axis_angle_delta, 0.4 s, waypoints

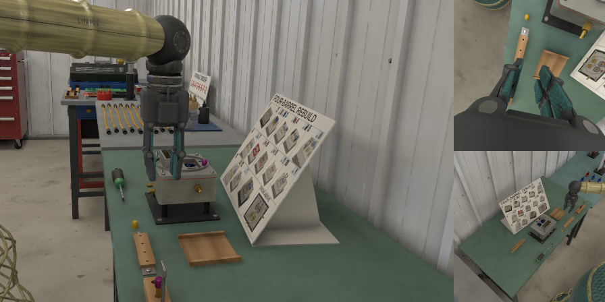R 723 -125 169, 0 0 -100, 86 51 0, 33. Base. Camera 1009 -857 413, -21 94 -26, 97 24 6

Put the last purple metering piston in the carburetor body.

position: 4.2 -13.5 -3.3; rotation: 0.08 0.43 -0.90 0.5
base: 0.0 0.0 0.0
